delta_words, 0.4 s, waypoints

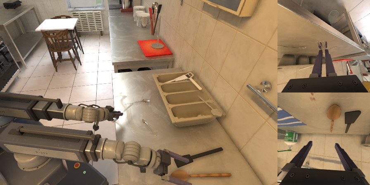R 194 623 246, 90 42 -12, 13 0 99, 80. L -105 678 592, 46 65 60, -80 0 61, 9. Camera 1604, 1 66 76, 100 -1 0

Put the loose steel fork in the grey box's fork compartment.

R up 80 tipleft 1 L up 81 away 1 tipnear 1 tipleft 1 close 9
